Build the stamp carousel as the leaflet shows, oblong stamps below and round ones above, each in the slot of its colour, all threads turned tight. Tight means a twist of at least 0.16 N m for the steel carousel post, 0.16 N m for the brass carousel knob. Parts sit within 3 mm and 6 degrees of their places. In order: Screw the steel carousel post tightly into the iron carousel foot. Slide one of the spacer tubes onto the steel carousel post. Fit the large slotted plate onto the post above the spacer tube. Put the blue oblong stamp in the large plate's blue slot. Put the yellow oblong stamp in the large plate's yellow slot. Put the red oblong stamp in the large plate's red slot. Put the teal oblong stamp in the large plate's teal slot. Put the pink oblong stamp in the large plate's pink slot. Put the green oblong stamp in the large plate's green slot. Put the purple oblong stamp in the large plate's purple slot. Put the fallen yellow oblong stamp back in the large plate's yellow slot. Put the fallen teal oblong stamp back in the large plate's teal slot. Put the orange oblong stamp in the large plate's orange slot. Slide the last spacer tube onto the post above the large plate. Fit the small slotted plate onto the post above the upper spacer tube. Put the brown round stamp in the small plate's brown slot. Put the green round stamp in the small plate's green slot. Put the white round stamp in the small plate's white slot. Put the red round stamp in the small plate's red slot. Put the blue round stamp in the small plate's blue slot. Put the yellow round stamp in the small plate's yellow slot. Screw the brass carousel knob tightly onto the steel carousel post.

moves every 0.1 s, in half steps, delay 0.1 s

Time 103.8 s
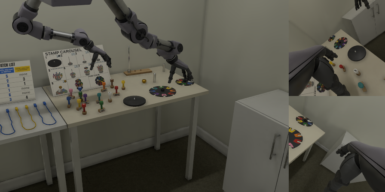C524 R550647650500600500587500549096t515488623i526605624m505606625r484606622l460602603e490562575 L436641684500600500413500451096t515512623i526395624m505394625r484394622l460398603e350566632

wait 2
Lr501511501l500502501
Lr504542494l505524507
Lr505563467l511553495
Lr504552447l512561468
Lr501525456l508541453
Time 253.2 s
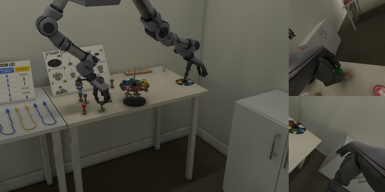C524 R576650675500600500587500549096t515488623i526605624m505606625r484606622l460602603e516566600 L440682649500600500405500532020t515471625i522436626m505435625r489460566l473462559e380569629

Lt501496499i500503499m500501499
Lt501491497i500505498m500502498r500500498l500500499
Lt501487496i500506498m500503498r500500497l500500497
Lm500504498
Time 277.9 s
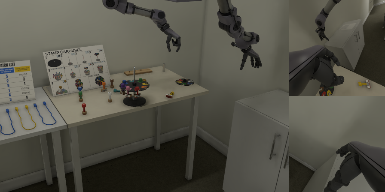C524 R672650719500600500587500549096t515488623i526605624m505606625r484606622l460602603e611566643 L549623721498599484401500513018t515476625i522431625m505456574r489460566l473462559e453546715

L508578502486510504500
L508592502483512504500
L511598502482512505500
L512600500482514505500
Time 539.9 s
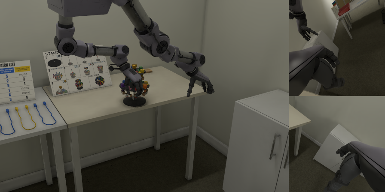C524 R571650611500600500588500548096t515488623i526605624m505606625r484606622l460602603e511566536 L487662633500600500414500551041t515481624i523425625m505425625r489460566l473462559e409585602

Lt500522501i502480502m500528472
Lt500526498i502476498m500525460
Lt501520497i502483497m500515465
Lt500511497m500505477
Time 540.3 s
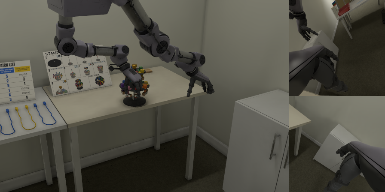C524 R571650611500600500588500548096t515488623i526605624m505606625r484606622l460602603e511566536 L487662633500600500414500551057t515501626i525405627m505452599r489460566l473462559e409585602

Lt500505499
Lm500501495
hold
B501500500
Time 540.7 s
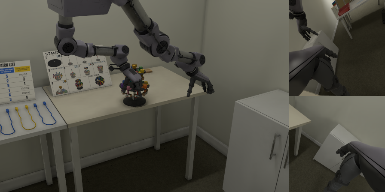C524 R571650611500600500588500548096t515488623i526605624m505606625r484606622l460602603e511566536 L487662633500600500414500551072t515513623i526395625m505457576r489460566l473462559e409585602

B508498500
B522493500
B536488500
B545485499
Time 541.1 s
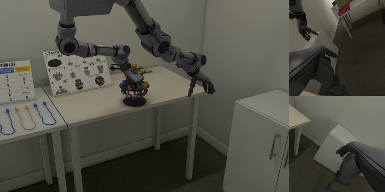C524 R574651612500600500588500548096t515488623i526605624m505606625r484606622l460602603e515566537 L490662634500600500414500551071t515512623i526395625m505457575r489460566l473462559e412585603

B547484499
B542486500
L497500499 B530490500
B513496500
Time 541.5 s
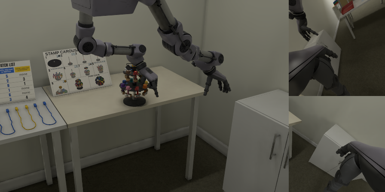C524 R596650615500600500588500548096t515488623i526605624m505606625r484606622l460602603e535566540 L511662638500600500414500551071t515512623i526395625m505457575r489460566l473462559e433585606

hold
hold
hold
hold
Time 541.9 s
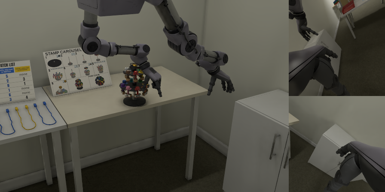C524 R598651616500600500588500548096t515488623i526605624m505606625r484606622l460602603e538566541 L513662639500600500414500551071t515512623i526395625m505457575r489460566l473462559e436584607

hold
hold
L498498504500510504500t500497501i500503501
L495498510501520509500t500494501i499506501
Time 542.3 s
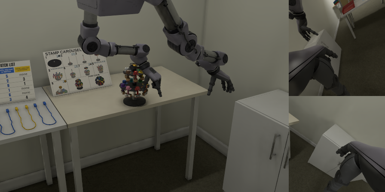C524 R599650616500600500588500548096t515488623i526605624m505606625r484606622l460602603e538566541 L513662639500600500414500552071t515512623i526395625m505457575r489460566l473462559e436584607

L492496517500528512500t500491501i499509501
L489496516500534514500t500489501i499510500
L487496518501536516500t500489500i499510499
L489496516501536516500t500489500i499510500
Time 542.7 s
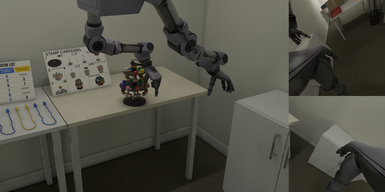C524 R599650616500600500588500548096t515488623i526605624m505606625r484606622l460602603e538566541 L511661642491600502428492569055t515502624i525407626m505457575r489460566l473462559e441584611

L489496516501536516500t500489500i499510500
L490496518501536516500t500489500i499511500
L489496516501536516500t500488500i499511500
L489496516501538516500t500490500i499511500
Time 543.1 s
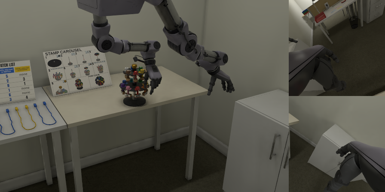C524 R599650616500600500588500548096t515488623i526605624m505606625r484606622l460602603e538566541 L508660646481598506450485586035t515488625i523420626m505457575r489460566l473462559e451584615

L491496515501536516500t500492500i500505500
L489496516501534516500t500494500i500505500
L488496515501536516500t500499499i499506499m500500499
L489496516501536516500t501486497i498520495m500500497r500500498l500500498
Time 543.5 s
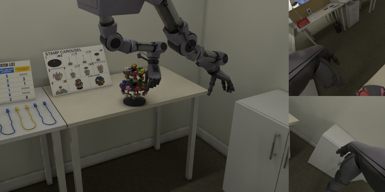C524 R599650616500600500588500548096t515488623i526605624m505606625r484606622l460602603e538566541 L506659649473596512473481594022t515479625i523427626m505457575r489460566l473462559e461583616

L489496516501536516500t500499500i500501500m500499500r500500501l500500501
L486496516501536516500t500494499i500503499m500499500r500500501l500500501
L488496515501536516500t499505501i501490502m500500501
L488496515502536515500
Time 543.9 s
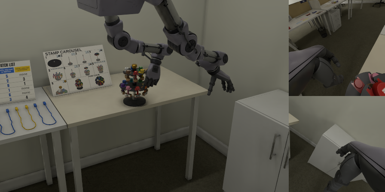C524 R599650616500600500588500548096t515488623i526605624m505606625r484606622l460602603e538566541 L503658653466592521505479598012t515473623i522436624m505456574r489460566l473462560e470581616

L488496515502536515500
L486498516501536516500i500498501
L486498516501536516500
L489496516502536515500
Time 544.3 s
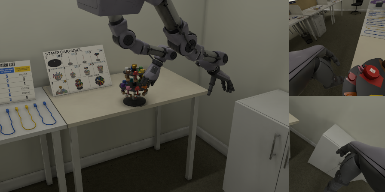C524 R599650616500600500588500548096t515488623i526605624m505606625r484606622l460602603e538566541 L500658657463587532534481592018t515477624i523430625m505457574r489460566l473462560e477580615

L490498511501530513500
L492498510501522509500
L494498506500512504500
hold
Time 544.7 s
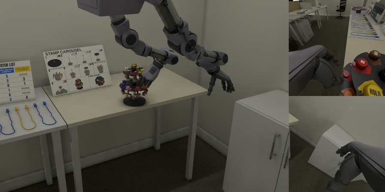C524 R599650616500600500588500548096t515488623i526605624m505606625r484606622l460602603e538566541 L498657660464584540553484583018t515477624i523430626m505457574r489460566l473462560e480579613

hold
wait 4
L499500498
hold
hold
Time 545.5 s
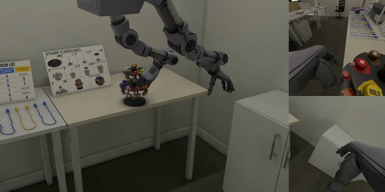C524 R599650616500600500588500548096t515488623i526605624m505606625r484606622l460602603e538566541 L498657660464584540553484583018t515477624i523430626m505457574r489460566l473462560e480579613

hold
L494516509
L487532518
L486532519501500502500
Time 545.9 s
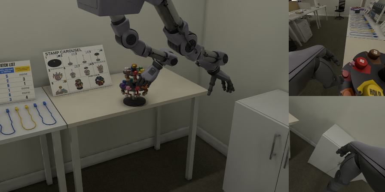C524 R599650616500600500588500548096t515488623i526605624m505606625r484606622l460602603e538566541 L497659661463584540553484583018t515477624i523430626m505457574r489460566l473462560e480579613

L490526514
L492520510
L494518509
L496512505
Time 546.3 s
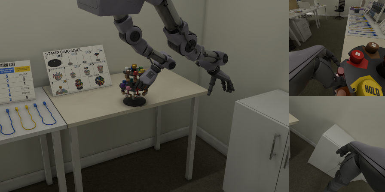C524 R599650616500600500588500548096t515488623i526605624m505606625r484606622l460602603e538566541 L494665664463584540553484583018t515477624i523430626m505457574r489460566l473462560e485576618

hold
hold
Lt500499501i500503500
Lt500496501i499506500
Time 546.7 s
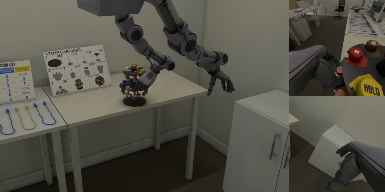C524 R599650616500600500588500548096t515488623i526605624m505606625r484606622l460602603e538566541 L494666664463584540553484583018t515477624i522430626m505457574r489460566l473462560e486575619

Lt500495500
Lt500494500i499506500
Lt500494500i499506500
Lt500499500i500502500
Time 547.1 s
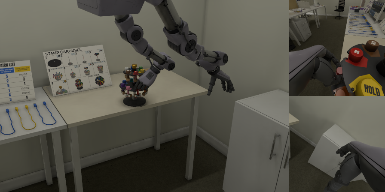C524 R599650616500600500588500548096t515488623i526605624m505606625r484606622l460602603e538566541 L494666664463584540553484583011t515472625i522436626m505457574r489460566l473462560e486575619

Lt501496499i500506498m500500499r500500499l500500499
Lt501495498i499507497m500500497r500500497l500500497
L500500500500502500500t501491498i499509498
L500498500500506500500i499507498m500500497r500500497
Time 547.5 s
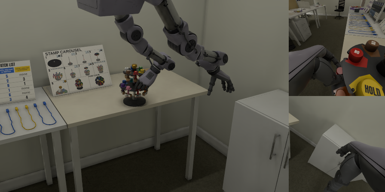C524 R599650616500600500588500548096t515488623i526605624m505606625r484606622l460602603e538566541 L494666664463584540553484583010t515472625i522438626m505457572r489460564l473462558e486575619

L499498498500510500500m500500497r500500497l500500498
L499500498500512500500m500500497l500500498
L497500499500512500500i499508498m500500497r500499497l500500498
hold
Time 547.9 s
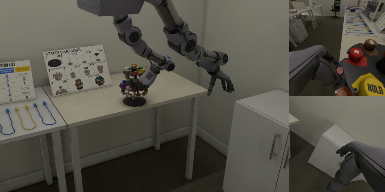C524 R599650616500600500588500548096t515488623i526605624m505606625r484606622l460602603e538566541 L494665664466584543559484579009t514471625i522438626m505457569r489460561l473462555e484577617

Lm500499498l500499499
hold
hold
L501500502500496500500
L501500502500492500500
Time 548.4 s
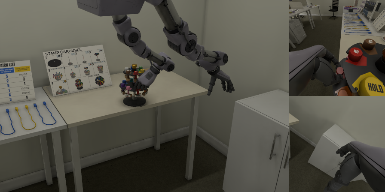C524 R599650616500600500588500548096t515488623i526605624m505606625r484606622l460602603e538566541 L494665664467584543561484578010t514471625i522438626m505456566r488459559l473461554e483577616

L501500502500492500500
Lt502495499i500506498
Lt501498500i500502500
Lt500501500i500499500
